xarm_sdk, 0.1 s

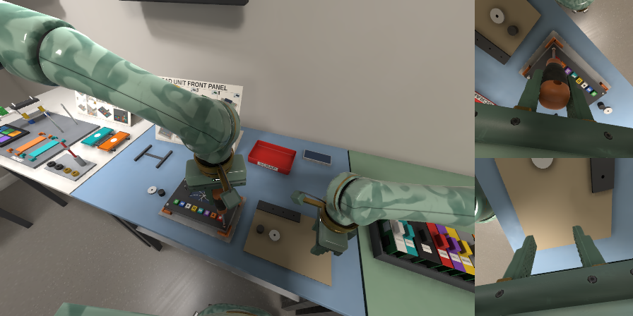R 316 -185 96, -1 -1 -100, 97 -25 -1, 52. L 347 69 210, 1 0 -100, -25 97 0, 31. Base. Camera 141 8 569, 69 7 -72, 10 -100 0
right.set_servo_cartesian([316.4, -184.6, 96.3, -179.6, 0.4, 75.4])
right.set_gripper_position(401)
left.set_servo_cartesian([347.1, 69.5, 210.5, -179.9, 0.3, -165.7])
left.set_gripper_position(240)
base.move(0.0, 0.0, 0.0)

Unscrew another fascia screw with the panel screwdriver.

right.set_servo_cartesian([316.8, -184.8, 96.2, -179.6, 0.3, 75.4])
left.set_servo_cartesian([347.6, 69.8, 214.1, -180.0, -0.2, -169.0])
left.set_gripper_position(0)
base.move(0.1, 0.1, 0.0)
